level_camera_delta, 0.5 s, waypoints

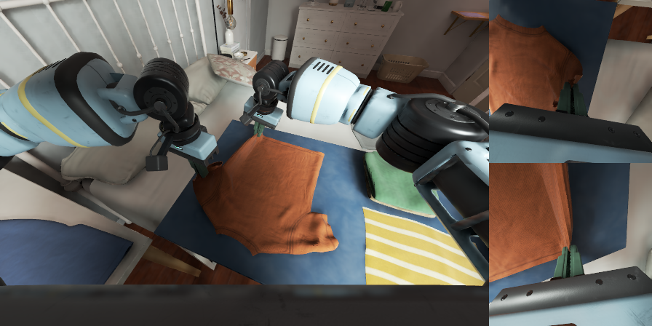R 49 391 452, -8 98 20, -88 -16 46, 3. L -107 332 238, 6 100 -1, -88 6 47, 3. Base. Head 0 52. Camera 1232, 0 78 62, 100 0 0

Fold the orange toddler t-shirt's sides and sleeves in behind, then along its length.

R520492491505500514501 L553487473508496519501 B500500500
